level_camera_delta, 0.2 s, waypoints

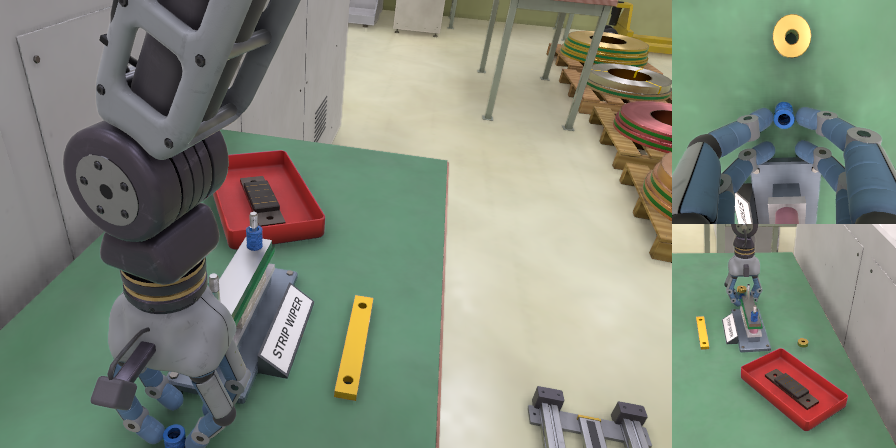R -112 410 305, -1 100 0, -98 -1 19, 20, tips 19 -17 146, 18 19 146, -18 19 146, -18 -17 146. Base. Camera 433, 3 54 84, 100 -6 0

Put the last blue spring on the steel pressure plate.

R500500499500501500481t500504500i500495500m500495500r500504500 B500501500
